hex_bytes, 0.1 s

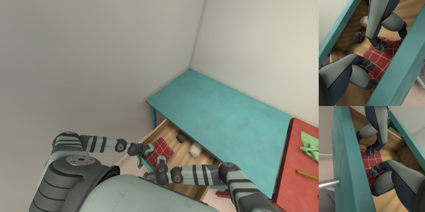R -5 800 129, -11 99 -7, 12 9 99, 38, tips 12 14 104, 18 65 105, 3 65 105, -11 65 102. L -70 795 194, -8 99 -9, -85 -12 -52, 39, tips 13 -14 105, 17 -65 106, 3 -65 105, -10 -65 102. Base. Head 18 52. Camera 1496, 0 79 61, 100 0 0

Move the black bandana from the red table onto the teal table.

7D37F37927F07F480D8518008008008008008008008008008008008007F27FC78F81B7FD7FF85A800800800800800800800800800800800800800800800800800
